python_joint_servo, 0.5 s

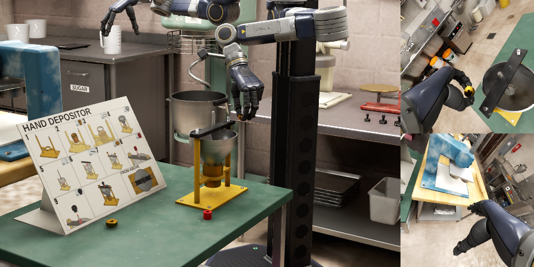R joints 61 96 -62 108 77 -90 45, 483 -238 1197, 0 0 -100, 100 0 0, 96, tips 15 -12 123, 21 106 124, 4 106 125, -13 107 122, -28 104 102. L joints 76 91 -100 117 59 -106 132, 356 410 1017, 0 0 -100, 4 -100 0, 23, tips 15 -28 124, 24 -66 125, 7 -66 125, -10 -43 56, -22 -41 51. Torso joints 642. Base. Camera 1233 1873 1419, -44 -86 -26, -89 45 0
right.servo_j([1.063, 1.669, -1.077, 1.879, 1.339, -1.564, 0.792])
right.gripper.move(0.096)
right.move_thumb(0.015, -0.012, 0.123)
right.move_index(0.021, 0.106, 0.124)
right.move_middle(0.004, 0.106, 0.125)
right.move_ring(-0.013, 0.107, 0.122)
right.move_little(-0.028, 0.104, 0.102)
left.servo_j([1.327, 1.592, -1.744, 2.044, 1.037, -1.852, 2.306])
left.gripper.move(0.023)
left.move_thumb(0.015, -0.028, 0.124)
left.move_index(0.024, -0.066, 0.125)
left.move_middle(0.007, -0.066, 0.125)
left.move_ring(-0.010, -0.043, 0.056)
left.move_little(-0.022, -0.041, 0.051)
torso.move(0.642)
base.move(0.000, 0.000, 0.000)

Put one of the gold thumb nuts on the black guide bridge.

right.servo_j([1.064, 1.668, -1.077, 1.880, 1.338, -1.563, 0.792])
left.servo_j([1.128, 1.688, -1.758, 1.879, 1.350, -1.944, 2.686])
left.gripper.move(0.008)
left.move_thumb(0.015, -0.037, 0.122)
left.move_index(0.023, -0.062, 0.124)
left.move_middle(0.006, -0.061, 0.123)
left.move_little(-0.021, -0.041, 0.052)
torso.move(0.644)
